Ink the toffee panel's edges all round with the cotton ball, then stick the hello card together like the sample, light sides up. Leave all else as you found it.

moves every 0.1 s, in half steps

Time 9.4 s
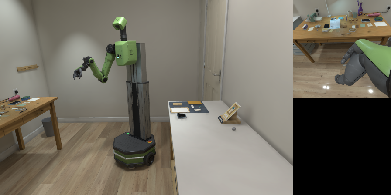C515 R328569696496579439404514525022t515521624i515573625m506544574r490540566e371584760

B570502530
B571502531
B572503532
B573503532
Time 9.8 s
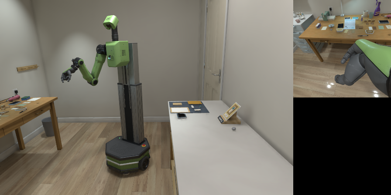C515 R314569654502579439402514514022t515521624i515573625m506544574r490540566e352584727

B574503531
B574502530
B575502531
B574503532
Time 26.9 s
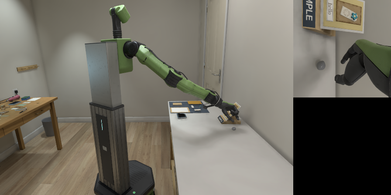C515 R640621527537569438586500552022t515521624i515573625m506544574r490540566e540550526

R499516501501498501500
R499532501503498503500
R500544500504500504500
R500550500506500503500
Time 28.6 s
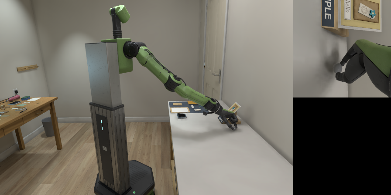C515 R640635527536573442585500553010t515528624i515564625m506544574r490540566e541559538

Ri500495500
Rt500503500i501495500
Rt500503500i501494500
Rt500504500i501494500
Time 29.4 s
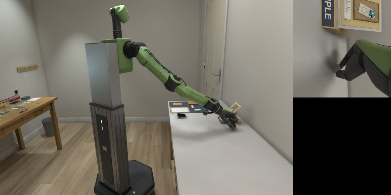C515 R640635527536573442585500553001t515533625i517554626m506544574r490540566e541559538

Rt500507499i501493498
Rt500508499
Rt500506499i500498499
Rt501508498i501494498m500500499r500500499
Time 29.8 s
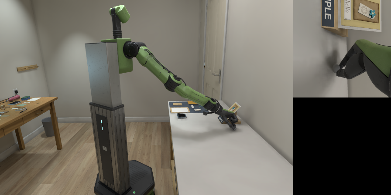C515 R640635527536573442585500553000t515535626i517553626m506544574r490540566e541559538

R500498500t501511497i501490497m500500497r500500497
R500486500
R497468500496500499500t501510497m500500497r500500497
R487446501494502500500t501511497i502490497m500500497r500500497
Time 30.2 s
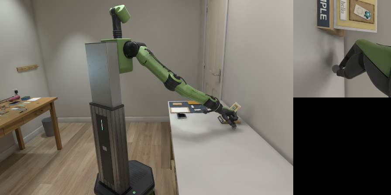C515 R640630527536571440585501553000t514536625i516552626m506544570r490540562e540557534

R469436505494508500500m500500497
R436454515497514503500m500500497r500500497
R411482523500516506500i501491497m500500497r500501497
R401496533500514506500m500500497
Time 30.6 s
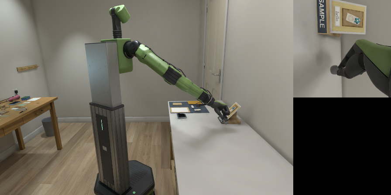C515 R625621530529571436590503544000t514537625i517550625m506544566r490541558e538544519

R401500542499508507500m500501498r500501499
R405504555499500510500r500501499
R412506564500492511500
R420504570501486513500
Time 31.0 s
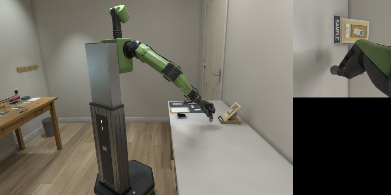C515 R605621542526572436588510546000t514537625i517550625m506545565r490542557e536539514

R427504574501480513500
R437506576501476513500
R443506576503474511500t502510497
R444504575506472511500
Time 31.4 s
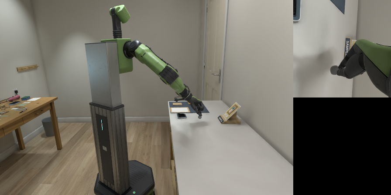C515 R591622559530576442577516562000t514537625i517550625m506545565r490542557e532543513

R446504576507472510500
R444504577508472509500
R446502576511474509500
R446502576514476506500
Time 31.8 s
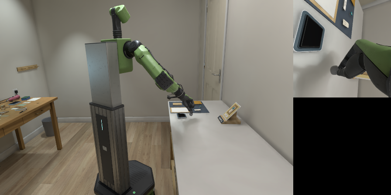C515 R580622576536581455561516577000t514537625i517550625m506545565r490542557e525551514

R446502576516476504500
R446502573516480504500
R450502566516484504500t502511497
R463502551514488503500
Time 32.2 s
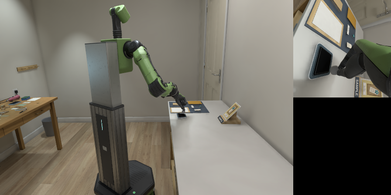C515 R569623592539587469549508587000t514537625i517550625m506545565r490542557e515562517

R476502532510492501500
R487502515
hold
hold
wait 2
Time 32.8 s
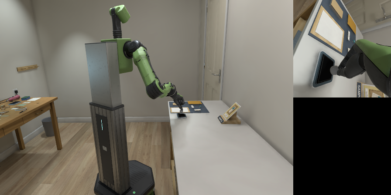C515 R566623595539588473547506588000t514537625i517550625m506545565r490542557e511565519

hold
R499500499
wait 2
R500500500
hold
R500502500
R499508501504500501500
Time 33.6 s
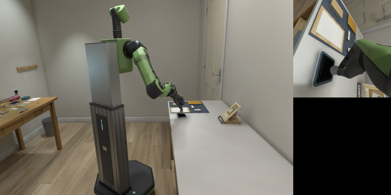C515 R566623595539588473547506588000t514537625i517550625m506545565r490542557e511565518

R500516503508500503500
R500520503510500501500
R499518501510500501500
R499510501
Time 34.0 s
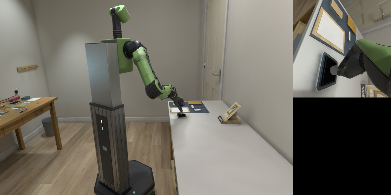C515 R566627595538590479547501588000t514537625i517550625m506545565r490542557e510565518

hold
R499500501t501504498i500499499m500499502r500500502
Rt501492499i498515502m500499505r500499505
Rt501484499i498522501m500500506r500500506
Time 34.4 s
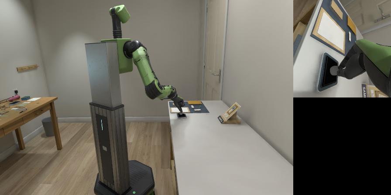C515 R566628596537590480547500588000t514536625i517551625m506544567r490542559e510565518

Rt501484500i498524501m500500506r500499506
Ri499517499m500500502r500499504
Rt500496500i500506499m500500502
Ri500500499m500500502
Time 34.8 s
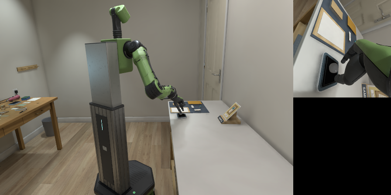C515 R566628596537590480547500588024t515520625i515575626m506544572r490540566e510565518

hold
hold
hold
hold
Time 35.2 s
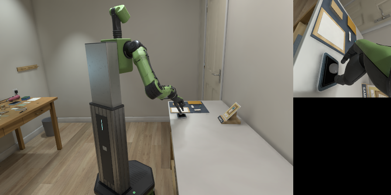C515 R566628596537590480547500588024t515520624i515574626m506544574r490540566e510565518

hold
hold
R497506500501500501500
R494512503
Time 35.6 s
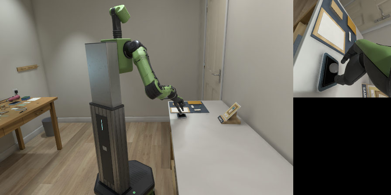C515 R566628596537591480547500588024t515520624i515574626m506544574r490540566e510565518

R493516501
R494514503501500501500
R496508501
hold
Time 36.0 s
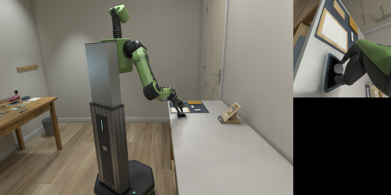C515 R565631596536591481547500588024t515520624i515574626m506544574r490540566e507567519

hold
Rt500505500i500495500
Ri500494500
Rt500505500i500494500
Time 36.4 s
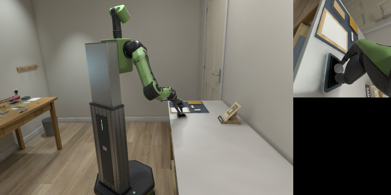C515 R565631596536591481547500588018t515523624i515570626m506544574r490540566e507567519

Rt500504500i500494500
Rt500504500i500494500
Rt500504500i500493500
Rt500505500i501493500
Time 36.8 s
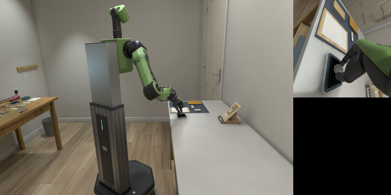C515 R565631596536591481547500588010t515528625i515562626m506544574r490540566e507567519

Rt500505500i501493500
Rt500505500i501492500
Rt500506499i501492499
Rt500507499i501490498
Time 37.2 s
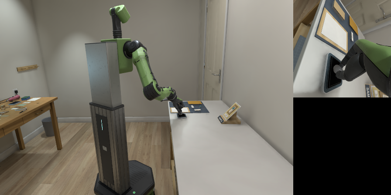C515 R565631596536591481547500588003t515532625i516556627m506544574r490540566e507567519

Ri501491498
Rt500506500i501492498
Rt501503499i501495499
Rt501508497i501491497m500500499r500500499
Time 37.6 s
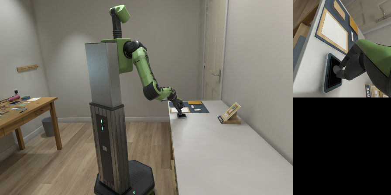C515 R565631596536591481547500588001t515532625i516552626m506544574r490540566e507567519

Rt501511496i502489496m500500497r500500497
Rt501512497
Rm500500497r500500497
Rm500500497r500500497
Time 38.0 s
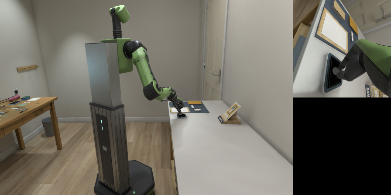C515 R565631596536591481547500588000t513531625i517547624m506544571r490540563e507567519

Rt503514497i501494498m500500497
Ri501494498m500500497r500501497
R500502500t504515497m500500497
R500506500i501492497m500500497r500501498
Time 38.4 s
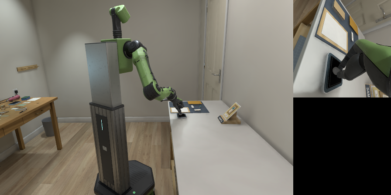C515 R565631596536591481547500588000t512532625i517549625m506544566r490541559e507567519

R500510500r500501498
R500508500
Rm500501499
hold
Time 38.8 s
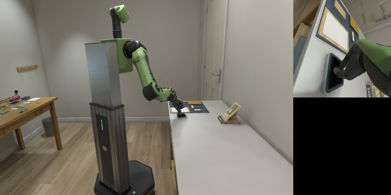C515 R564632596536591481547500588000t512532626i517549625m506545565r490542557e506568520

R500500500
R500488500496500499500
R501474504492500497500
R500456525492498494500
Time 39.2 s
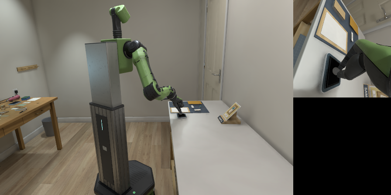C515 R565629596537590478547502588000t512532626i517549625m506545564r490542557e507567520

R495446549494496494500
R492462578501492493500
R494486599507488496500
R494496607507486496500
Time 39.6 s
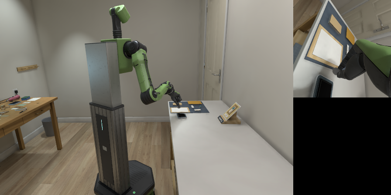C515 R563622615542589482541499591000t512532626i517549625m506545564r490542557e502579533

R495498609507484496500
R495500609504482496500
R494500607501480496500
R492498606499478496500
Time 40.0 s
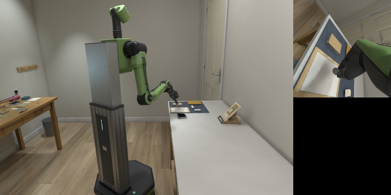C515 R563621639547588490527496596000t512533626i517549625m506545564r490542557e495589558

R491498605497476494500
R492498598496476496500
R492500586494478494500
R493500564496482496500
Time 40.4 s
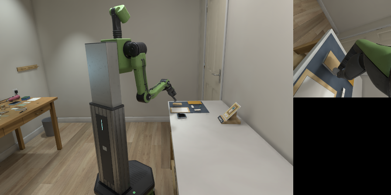C515 R561621659552585495510499599000t512533626i517549625m506545564r490542557e492591579

R495498541497488497500
R497498520499494499500
R497500506
hold
hold
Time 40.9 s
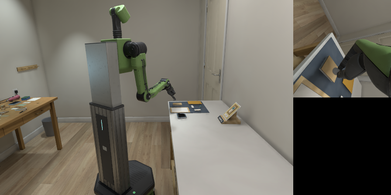C515 R561621663553585497506500600000t512532626i517549625m506545564r490542557e492590584

R493512499
R487524499500498500500
R483534497
R483538497500498500500
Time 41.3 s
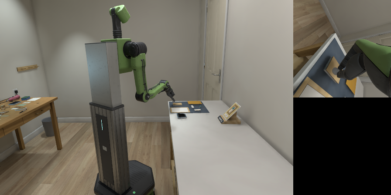C515 R559625662553585497505500600000t512532626i517549625m506545564r490542557e490590583

R487534499
R494526503
R500514511500498500500
R503504523500496500500
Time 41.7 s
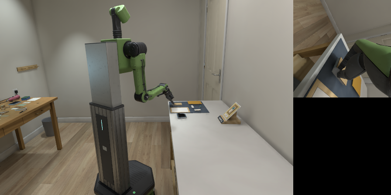C515 R557631663553585498504500600000t512532626i517549625m506545564r490542557e489591583

R503500534
R504498541500498503500
R504500544500498506500
R503500542501500507500
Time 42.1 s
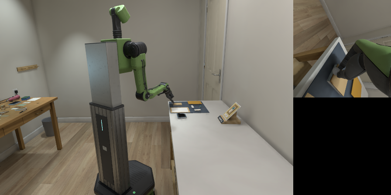C515 R558631670551586499502500600000t512532626i517549625m506545564r490542557e491589590

R503498537500500506500
R504500527500498503500
R511500514500500500500
R523500503501502496500
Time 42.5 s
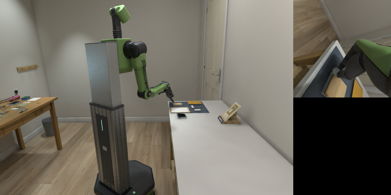C515 R559631677549587499502500600000t512532626i517549625m506545564r490542557e494588596

R534502497501502493500
R541500496500502492500
R545500497499504496500
R548500497500506497500
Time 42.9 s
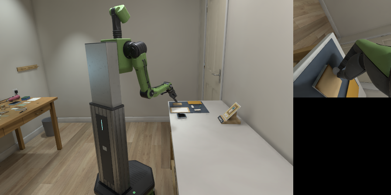C515 R568631676553585498504500600000t512532626i517549625m506545564r490542557e500587596

R547500496500506497500
R542502495500504494500
R538500496500502494500
R528500495500500494500
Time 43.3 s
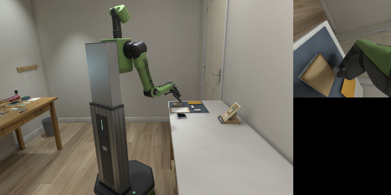C515 R577631676555583496507500600000t512532626i517549625m506545564r490542557e506586597

R516500487500500494500
R503500477500502497500
R497500469500504500500
R497502460500504500500t503514496
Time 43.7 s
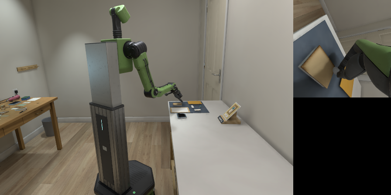C515 R579631672557582495509500600000t512532626i517549625m506545564r490542557e506586593

R497500458500506500500
R496500459
R496500465499504499500
R496500473
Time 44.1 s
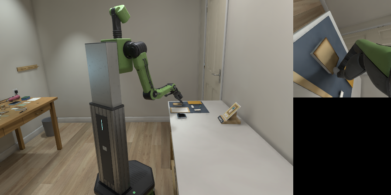C515 R579631664557582493512500599000t512533625i517549625m506545564r490542557e505588585

R487502484500500500500
R477502497500498500500
R465500501499494501500
R458500503499494501500
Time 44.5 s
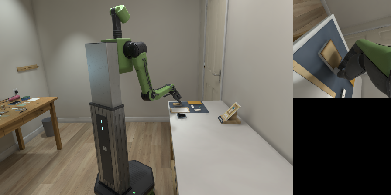C515 R575631661557582494511500599000t511533625i517549625m506545564r490542557e501589583

R453500504500494503500
R453500504501496504500
R453500504501498507500
R456498507501498507500
